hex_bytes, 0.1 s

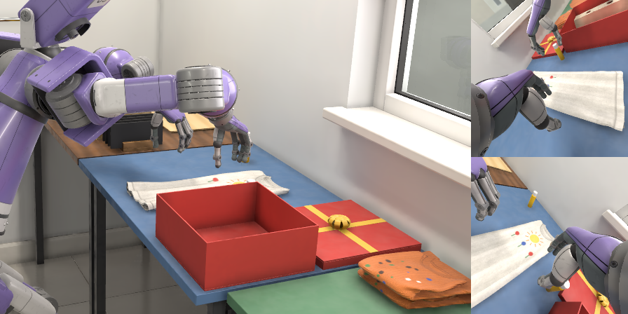R 14 621 1845, 0 100 0, 60 1 80, 60, tips 15 9 124, 21 84 125, 4 84 125, -12 85 122. L -151 636 1984, 0 100 0, -95 0 31, 60, tips 15 -9 124, 21 -84 125, 4 -84 125, -13 -85 122. Base. Camera 753, 2 32 95, 100 -6 0

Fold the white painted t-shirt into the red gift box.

8398178518007FF8486018008008008008008008008008008008008007B878684980A80B74D606800800800800800800800800800800800800800800800
